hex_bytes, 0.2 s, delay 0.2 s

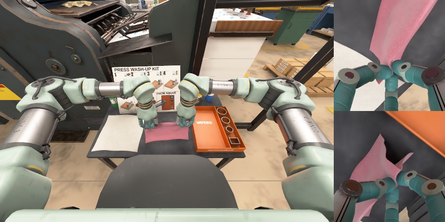R 89 490 351, 0 100 0, 8 0 -100, 4, tips 0 1 141, 11 10 148, -10 11 148. L -90 490 336, 0 100 -1, 90 -1 -43, 3, tips 0 12 147, 3 -3 141, -12 -3 147. Base. Head 0 48. Camera 599, 0 75 66, 100 0 0

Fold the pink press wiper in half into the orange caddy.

8716D878E7F8800522F9380080080080080080080080080079E8F87837F880651CFEE800800800800800800800800800800800800800800
